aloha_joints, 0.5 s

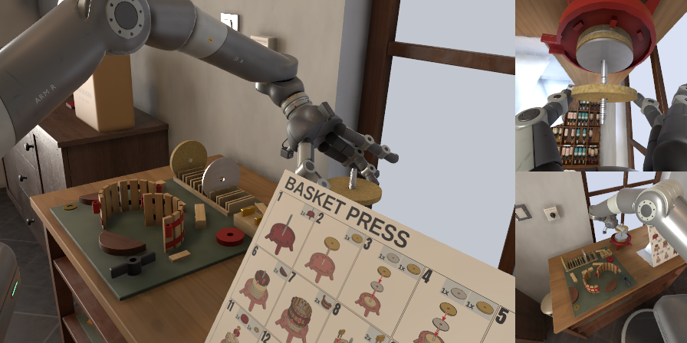R joints -40 52 -9 62 -72 95 -7, 726 215 968, 33 -69 -64, 90 43 0, 106, tips 0 -61 176, 30 125 156, 0 68 179, -30 126 156. Torso joints 671. Base. Camera 345 -508 1316, 25 89 -38, 97 -26 3
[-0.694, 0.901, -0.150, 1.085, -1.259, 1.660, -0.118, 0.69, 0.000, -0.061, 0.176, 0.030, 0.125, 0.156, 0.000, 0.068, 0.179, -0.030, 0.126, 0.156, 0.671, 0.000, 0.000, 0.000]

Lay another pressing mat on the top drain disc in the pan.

[-0.686, 0.970, -0.133, 1.121, -1.240, 1.569, 0.002, 0.60, 0.000, -0.043, 0.175, 0.030, 0.127, 0.154, 0.000, 0.045, 0.180, -0.030, 0.126, 0.156, 0.671, 0.000, 0.000, 0.000]
